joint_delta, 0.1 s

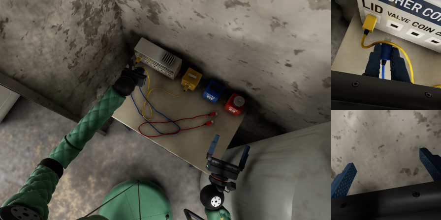R joints -5 38 -29 138 -54 -40 -95, 604 -182 373, 97 14 21, 18 -97 -17, 110. L joints 5 21 -11 105 7 -67 23, 766 323 65, 65 7 -76, 11 -99 0, 17. Torso joints 945. Base. Camera 415 -7 1380, 18 9 -98, 48 -88 0

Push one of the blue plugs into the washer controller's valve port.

L508531485482572537439483 B500500500
